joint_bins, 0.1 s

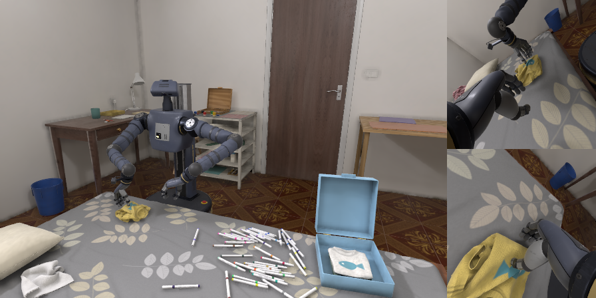R joints 63 -2 -82 66 52 -106 153, 521 30 45, -1 25 -97, 4 -97 -26, 54, tips 15 12 125, 21 81 125, 4 82 125, -12 82 122, -28 84 109. L joints 42 81 -62 102 129 -47 -75, 443 322 128, 8 -20 -98, -35 91 -21, 34, tips 15 -23 124, 21 -71 125, 4 -72 125, -13 -72 122, -28 -74 109. Torso joints 374. Base. Camera 1508 1233 791, -84 -46 -28, -48 88 0

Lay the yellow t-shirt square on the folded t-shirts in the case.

129 127 124 125 130 131 128 144 128 128 128 128 128 128 128 128 128 128 128 128 128 128 128 128 128 128 128 128 128 128 88 128 128 128 128 128 128 128 128 128 128 128 128 128 128 128 128 128 128 128
